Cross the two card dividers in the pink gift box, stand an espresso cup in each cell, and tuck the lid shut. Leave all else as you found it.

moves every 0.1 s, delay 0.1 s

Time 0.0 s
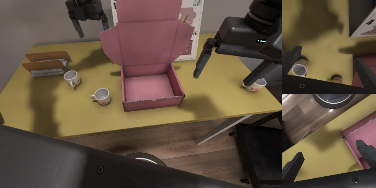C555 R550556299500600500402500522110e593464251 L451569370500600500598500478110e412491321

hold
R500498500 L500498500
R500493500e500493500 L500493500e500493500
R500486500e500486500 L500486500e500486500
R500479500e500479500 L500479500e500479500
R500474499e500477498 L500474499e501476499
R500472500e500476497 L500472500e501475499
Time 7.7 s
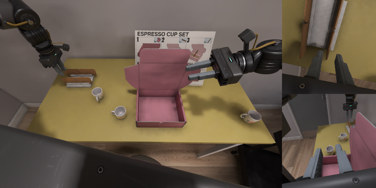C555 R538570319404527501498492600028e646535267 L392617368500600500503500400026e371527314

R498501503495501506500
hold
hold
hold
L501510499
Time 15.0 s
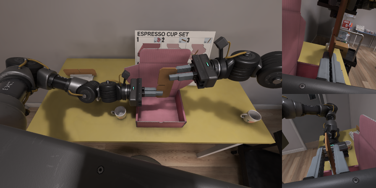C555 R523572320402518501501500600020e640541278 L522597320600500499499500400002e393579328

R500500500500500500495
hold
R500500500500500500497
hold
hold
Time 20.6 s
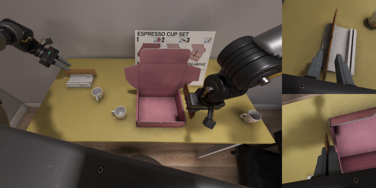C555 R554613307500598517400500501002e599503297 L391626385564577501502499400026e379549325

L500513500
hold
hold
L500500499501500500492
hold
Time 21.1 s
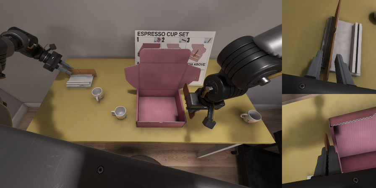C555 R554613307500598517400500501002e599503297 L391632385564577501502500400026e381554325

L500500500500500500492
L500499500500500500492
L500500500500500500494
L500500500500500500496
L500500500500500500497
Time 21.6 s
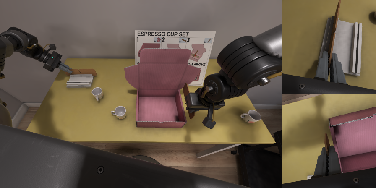C555 R554613307500599517400500501002e599503297 L391632385564577501502500400006e380554325

hold
hold
L500500500500500500497
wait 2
L500488499
L502476498
L508463494
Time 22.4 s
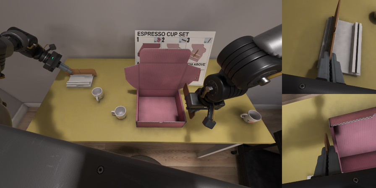C555 R554613307500598517400500501002e599503297 L391632385564577501502500400002e380553325

L518462486
L530469475
L541479466499501500500
L546487461
L548491460
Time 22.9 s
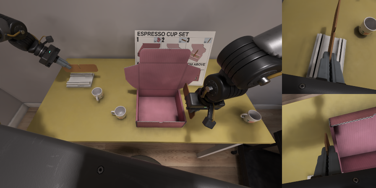C555 R554613307500599517400500501002e599503297 L401617377564577501502500400002e367542313

L548493459
L548493457500501499500
L546493455
L544493454
L541493453
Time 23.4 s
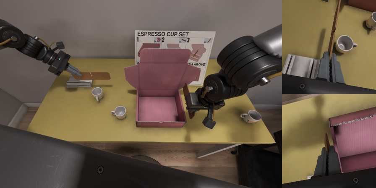C555 R554613307500599517400500501002e599503297 L424613357564577501501501400002e356545298

L540492452
L543493453
L547494457
L553497465499501500500e510495521
L557499473e520492535
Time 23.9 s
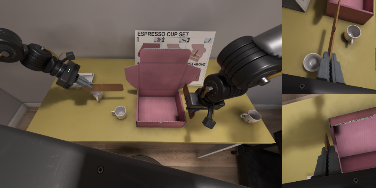C555 R554613307500598517400500501002e599503297 L444610335564577501501501400002e353546293

L561501481e531491547
L562503486500501499500e537494551
L563504490e546497554
L564505493e554497555
L564504495
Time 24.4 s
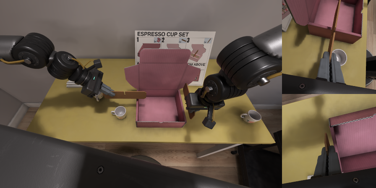C555 R554613307500598517400500501002e599503297 L472610326564577500499500400002e368543314

L564505496
L561505496
L558504497
L546503498e551499523
L533502498
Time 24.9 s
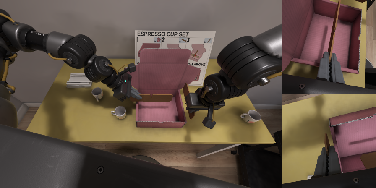C555 R554613307500599517400500501002e599503297 L502613323564577500499500400002e398543336

L517501499
hold
hold
hold
hold
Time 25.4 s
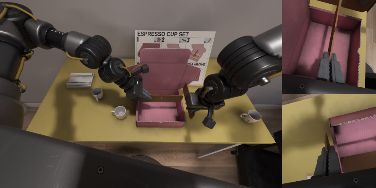C555 R554613307500598517400500501002e599503297 L511613323564577500499500400002e409543340

L500511499
R498500500 L499522498
R489499500 L499533499
R477499501 L499536500
R462498502 L499538500
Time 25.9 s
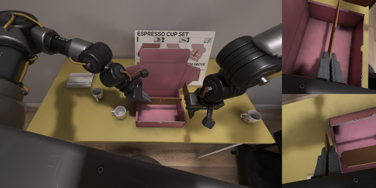C555 R552613307500598517400500501002e597503297 L511620323564577500499500400002e408549340

R451498502e448494513 L499534500500500499500e499528497
R446498502e442495511 L499526500
R446501502501500500500e445499510 L499518500
R457510502e455509510
R471518503 L500503500
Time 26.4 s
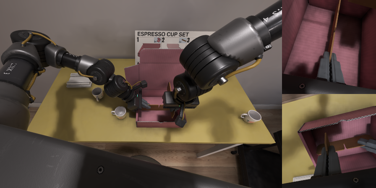C555 R531613308501598518400501501002e574501303 L511635323565576499499500400002e408562339

R486521503
R494518502
R499515500
R500514500
R501515500
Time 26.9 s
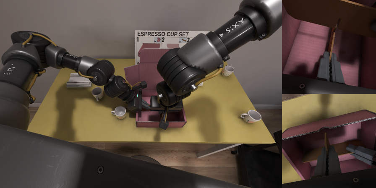C555 R523621309500598518400500501002e564509307 L510635323565576500499500400002e408562339

R500515500
R500516500
R500518500 L500502500500500500514
R500519500
R501519500
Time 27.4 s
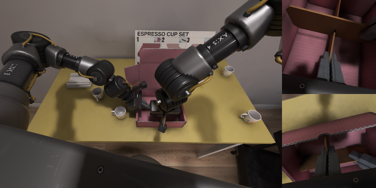C555 R523628309500598518400500501002e563516310 L510635323565576500499500400002e408562339

R501517500 L501500500
R500515500
R500510500e502513504
hold
hold
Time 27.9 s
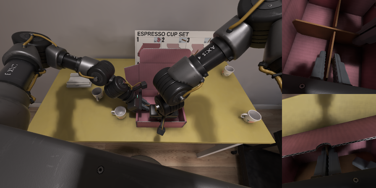C555 R523636309500598518400500501002e562524313 L511636323565576500499500400016e408562339

hold
R500502500500500500518
hold
hold
hold
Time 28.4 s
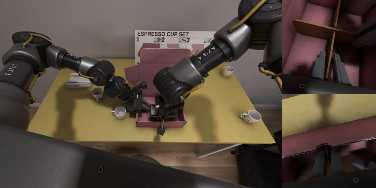C555 R523636309500598518400500501016e563524313 L511636323565576500499500400016e408562339

L496495500
L489486500
R500493499 L480476500500501500500
R500482499 L472468499501502501500
R501468500500501500500 L465465500504506505500
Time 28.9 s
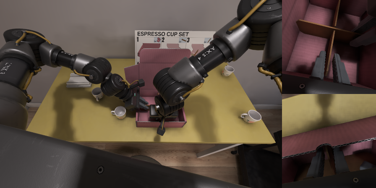C555 R523636309500598518400500501020e563524313 L507631323565576499499500400016e404558338

R503457500500504500500 L458468501510512510500
R515456500499510499500 L452477506513519514540e482454489
R534464500499518498500 L448490511514522516540
R552478501499523497540 L446500519513524517540
R560491501500523497540e544488487 L446505526512524517540
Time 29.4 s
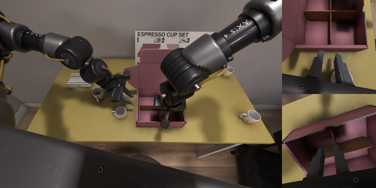C555 R528619309504598517401501513020e570509307 L486619325552585499477513404030e392541333

R563499501500522497540e546495488 L447503531511525517535
R563503500500521498540e547499487 L447501532510525518500
R563503500501521498540 L446495530508526518500
R564503501501521497527e552509485 L444490528507527518500e495478492
R564503501501521496500e556516483 L445488523505527517500e495479492
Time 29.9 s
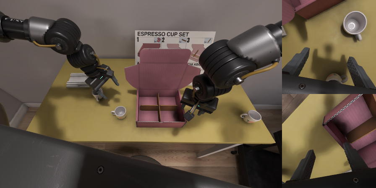C555 R558617309513598514413504548067e592505301 L461619338527596499436517425080e386532327

R564503501502521496500e559523480 L448492518504526516500e498483494
R564503500503522496500e554520477 L460502512502522514500e503491500
R564503501504524496500e546513475 L476513507502517511500
R563501501504525496500e538506473 L490516503501511508500
R563497500504524495500e534501471 L497511501
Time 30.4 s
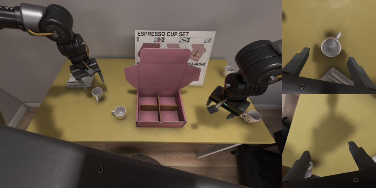C555 R589618309523597511436506577080e619513290 L440618346504600500411503455080e385526326

R563492499504522495500
R563490498505520495500 L500500500
R560494498505518496500
R557502499505517496500
R547511501504514497500e517512483
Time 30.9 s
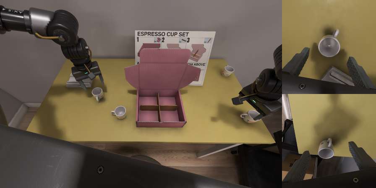C555 R619616309533594508468503595080e635515275 L439620346500600500409500460080e387527327

R531517501503510498500
R515515501502506498500
R505509500
hold
hold
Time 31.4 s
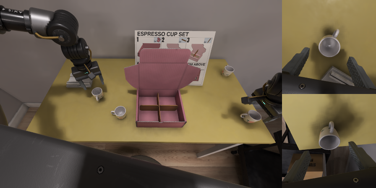C555 R633621309537593506484500599080e640520270 L439620346500600500409500459080e387527327

hold
L500511499500499500500
L500523499500498500500
L499532499
L499532500
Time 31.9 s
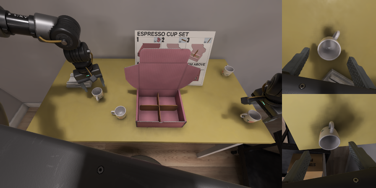C555 R633621309537593506483500599080e640520271 L439626346500600500409500458080e387529328

L500529500
L500524500
L500514500
L500506499
L500500500
